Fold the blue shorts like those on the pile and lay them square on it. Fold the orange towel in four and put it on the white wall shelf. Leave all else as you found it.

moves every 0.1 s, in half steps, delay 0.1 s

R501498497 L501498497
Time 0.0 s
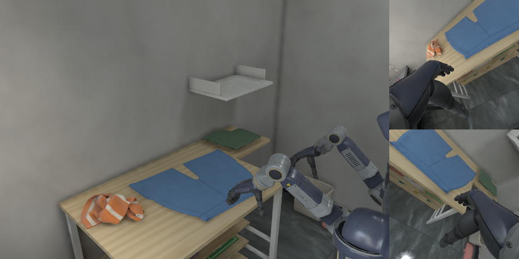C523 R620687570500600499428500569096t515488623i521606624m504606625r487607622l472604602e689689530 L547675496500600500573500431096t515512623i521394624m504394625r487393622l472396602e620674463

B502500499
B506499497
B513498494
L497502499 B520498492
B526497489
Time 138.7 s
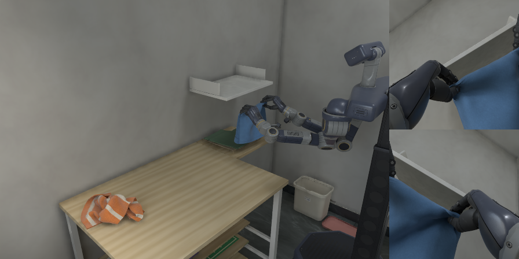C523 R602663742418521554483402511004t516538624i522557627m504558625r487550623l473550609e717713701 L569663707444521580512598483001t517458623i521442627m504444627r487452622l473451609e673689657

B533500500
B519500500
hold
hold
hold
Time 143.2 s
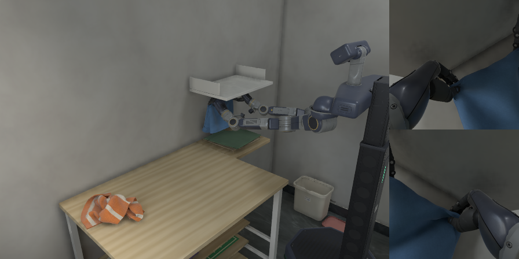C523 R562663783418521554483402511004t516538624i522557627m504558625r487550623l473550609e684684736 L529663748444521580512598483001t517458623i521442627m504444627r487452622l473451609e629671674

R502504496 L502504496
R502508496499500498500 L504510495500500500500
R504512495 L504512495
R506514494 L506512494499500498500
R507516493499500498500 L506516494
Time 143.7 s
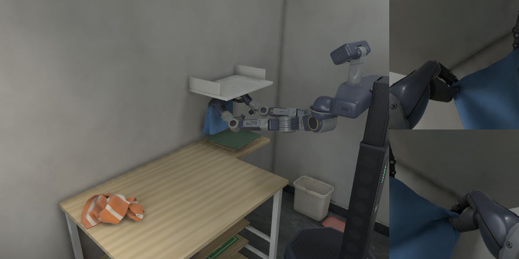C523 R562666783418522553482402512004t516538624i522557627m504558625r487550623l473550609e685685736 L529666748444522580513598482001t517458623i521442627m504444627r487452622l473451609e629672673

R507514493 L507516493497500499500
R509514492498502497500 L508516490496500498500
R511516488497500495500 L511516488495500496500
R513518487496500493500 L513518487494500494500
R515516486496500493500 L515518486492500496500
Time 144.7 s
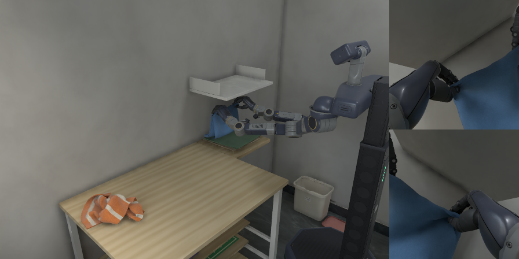C523 R568678777423538551469407521004t516538624i522557627m504558625r487550623l473550609e691697728 L535678742447538576521593469001t517458623i521442627m504444627r487452622l473451609e639680672

R520520480491500487500 L518522481487500492500
R520520480494500487500e512518478 L520522480486500490500
R520520480493500486500e517508496 L520522480486500490500
R520520480490500485500 L520522480486500490500
R520522480489500483500 L518524481483500489500
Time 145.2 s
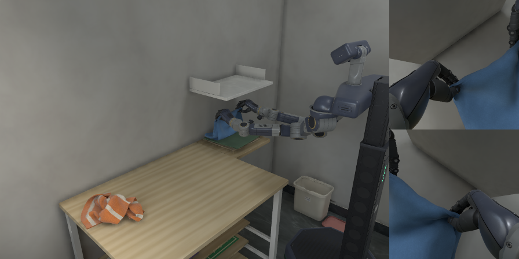C523 R573685771428551547457414529004t516538624i522557627m504557625r487550623l473550609e696701724 L540685737451552570529586458001t517458623i521442627m504444627r487452622l473451609e645682671

R520524480489500483500 L520524482483500489500
R518524481489500483500 L520522480483500489500
R518522481489500483500 L520522480485500488500
R518522481491500482500t505541477 L518522481485500488500
R518522481489500483500 L520522482483500489500
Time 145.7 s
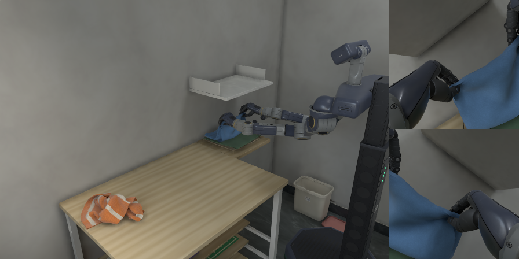C523 R579692766438566541445425537004t516538624i522557627m504557625r487550622l473550609e701699730 L546692731458566562538575445001t517458623i521442627m504444627r487452622l473451609e650682671

R518522481489500483500 L518522483483500489500e511486510
R517522482490500485500 L518520483485500488500e509484511
R515522483490500485500 L515520483486500490500e505486508
R513520484490500485500 L513520484485500491500
R512518485490500485500 L515520486483500489500
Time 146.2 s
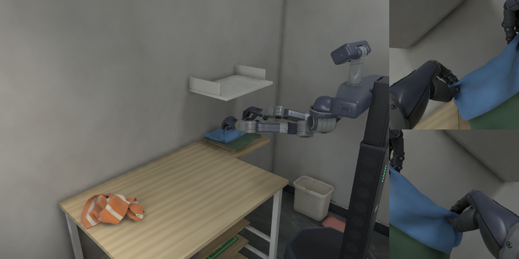C523 R583699762448578534435438544004t516538624i522557627m504557625r487549622l473550609e703698732 L550699727465579551545562435000t517458623i521442627m504444627r487452622l473451609e653679673

R513520487490500485500 L513520487486500490500
R513520487491500487500 L513518487487500492500
R511516488491500487500 L511518488487500492500
R510514489491500487500 L511516488487500492500
R510514489492500488500 L511514491489500490500
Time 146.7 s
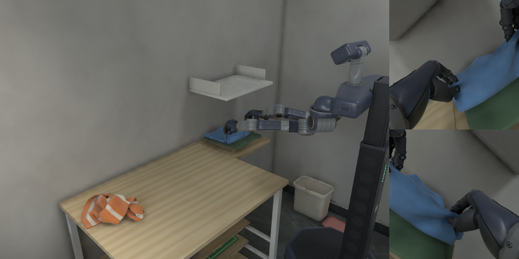C523 R587705758459587527428451548004t516538624i522556627m504557625r487549622l473550609e703696734 L554705724472587540550549428000t517458623i521442627m504444627r487452622l473451609e655676674

R510516489493500490500e498490511 L509514492490500492500
R508512490493500490500e498490511 L509512492491500494500
R507510493495500492500 L507510493492500496500
R504506495497500495500 L504506495495500496500
L502502496
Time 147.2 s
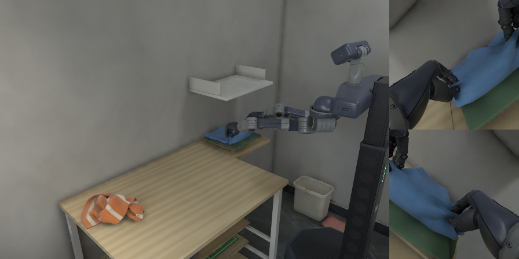C523 R589709756466591522424459551004t516537624i522556627m504557625r487549622l473550609e702695735 L556709722477591533552541425000t517458623i521442627m504444627r487452622l473451609e655675675

hold
hold
R501498497
hold
hold
L500500500
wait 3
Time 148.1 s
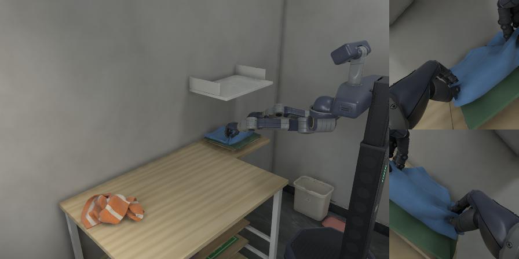C523 R589709756466591522424459551004t516537624i522556627m504557625r487549622l473550609e702695735 L556709722477591533552540425000t517458623i521442627m504444627r487452622l473451609e655675675

R505504497498500497500 L504504495497500499500
R508512495496500493500 L510512493492500496500
R512516492493500490500 L513516491490500492500e501490504
R513518491492500488500 L513516491490500492500e499488506
R513518491491500487500 L513518491487500492500e498490504
R512518492491500487500 L513518494487500492500e496490505
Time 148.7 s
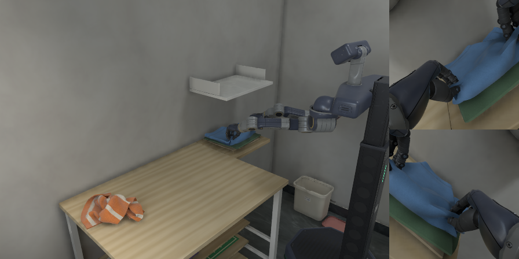C523 R592713755473595517421468553004t516537624i522556627m504556625r487549622l473550609e702694736 L558713720482595526554532422000t517458623i521442627m504444627r487452622l473451609e655673676

R510514493493500486500 L511516495487502492500
R510514493493500486500 L510516493487500492500
R508512495492500488500 L506512494488500493500
R507512496495500492500 L504510495491500494500
R503508498497500495500 L502506496
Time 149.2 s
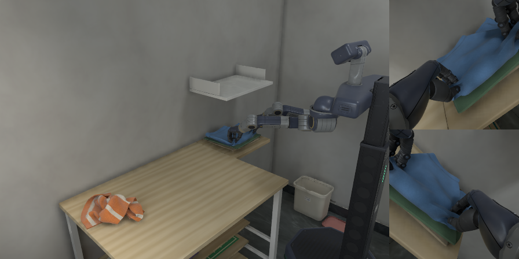C523 R594716753484598510418481554004t516538624i522556627m504556625r487549622l473550609e700692737 L561716719489598516556519419000t517458623i521442627m504444627r487452622l473451609e654671677

hold
hold
hold
R503506498t504538480i497473488m501491496r500500499l499501500 L502506496499500498500t503468482i498526488m501513493r500499500l499499500
R505506497501500497500t502519491i499489495m500501499r500509501l499506501 L504506495t500486493i499511495m500502497r500492500l499493501
R505506497499500496500t500493499i499509499m500513501r500517501l498520501 L506504494t498512501i500492499m500488499r499481500l498482501
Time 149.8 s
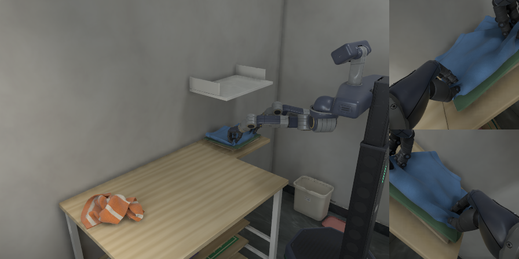C523 R595716752485598509418483554005t516537624i522557627m505557625r487551622l472552610e700692737 L562716718490598514556517419001t517458623i521441627m504443626r487450622l472449609e655671677

R505504497t499482500i499517499m500514500r500519500l500523500 L506504494496500498500t498523502i500483500m500488499r500480500l500475500
R504502495499500498500t499478500i499521498m500516500r501513499l501517499 L506504494t498526502i500483498m500484499r501478499
R504500495499500498500t499481500i499516497m500513500r501509499 L504500495t499522500i499486498m500486499r502487499
R504498495t500494500i499510497m500509500r500507499l501505499 L505498497499500498500t499509499i499492497m500488499r501493499l501496499
R504496492499500498500t500500501i500503499m500502500 L504498495t500499500i500496499r500499500
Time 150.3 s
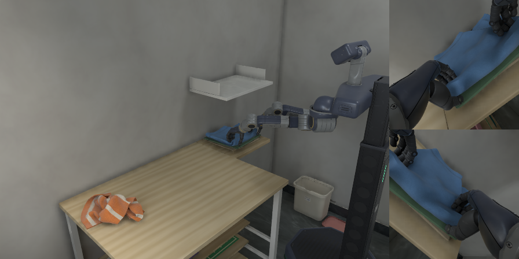C523 R596717752488599508417485554047t515516624i520579624m504578625r488572622l472574609e700692737 L563717717492599512556515419048t515485624i521423624m504423624r488424621l472424609e655671677

Ri500497501m500498500 L506496494i500502501m500501501r499501500
R504496495499500498500i501495502m500496501r500501500 L506498494499500498500i501504502m500505501
R506496494t500501500 L506498494t500498500i500504501
R506498494499500498500t500501500 L503498493497500499500
R506498494m500499500 L504498492i500502500
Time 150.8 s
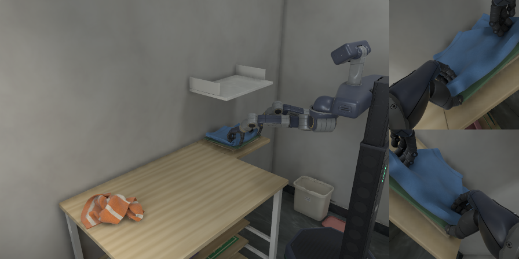C523 R597717750489599507417487555042t515519625i521575625m504575626r487575621l473577609e700692737 L564717716492599511557513419042t515481624i521424625m504425625r487425621l473423609e656671677

R506496494499500498500i500499500 L506496494i500502500
R506492494 L506492494499500498500
R504486492 L506486494
R504480492499500498500 L506480494
R506476494 L506476494499500498500e500482507
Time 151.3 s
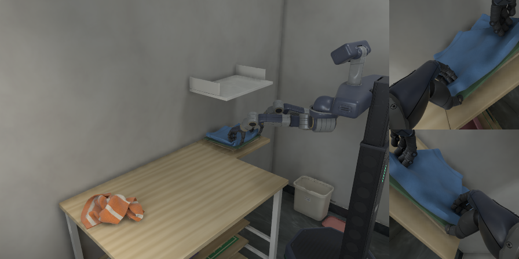C523 R598714749490599506417489555041t515519625i521574625m504575626r487575621l473577609e700692738 L565714715493599510557512419040t515481624i521426625m504425625r487425621l473423609e657670677

R506474494 L506474494
R507474493e495486511 L506472491
R510472489 L510472489i500499500
R511472488 L511472488501502502500
R515472483501500502500 L515472483
